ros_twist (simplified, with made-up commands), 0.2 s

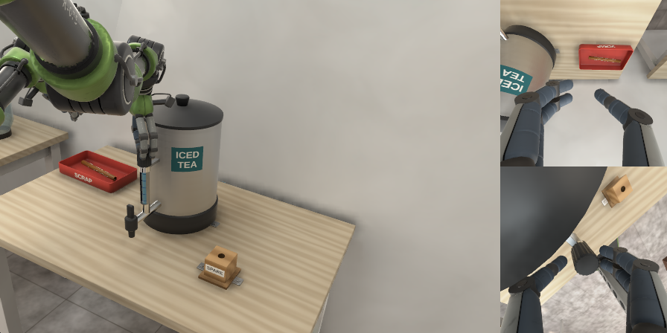R 481 300 274, -4 -23 -97, -18 -96 23, 48, tips 0 -33 146, 12 31 147, -12 32 147. L 389 542 308, 50 21 -84, -33 94 4, 31, tips 0 25 145, 12 -24 146, -12 -24 147. Base. Camera 60 -545 724, 60 65 -46, 76 -64 10

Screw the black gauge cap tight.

right_twist: {linear: {x: -0.007, y: -0.003, z: -0.001}, angular: {x: -0.16, y: -0.04, z: 2.11}}
right_gripper: {position: 0.048}
right_thumb: {thumb_x: 0.000, thumb_y: 0.000, thumb_z: 0.000}
right_index: {index_x: 0.000, index_y: 0.000, index_z: 0.000}
right_middle: {middle_x: 0.000, middle_y: 0.000, middle_z: 0.000}
left_twist: {linear: {x: 0.000, y: 0.000, z: 0.000}, angular: {x: 0.00, y: 0.00, z: 0.00}}
left_gripper: {position: 0.031}
left_thumb: {thumb_x: 0.000, thumb_y: 0.000, thumb_z: 0.000}
left_index: {index_x: 0.000, index_y: 0.000, index_z: 0.000}
left_middle: {middle_x: 0.000, middle_y: 0.000, middle_z: 0.000}
cmd_vel: {linear: {x: 0.000, y: 0.000}, angular: {z: 0.00}}
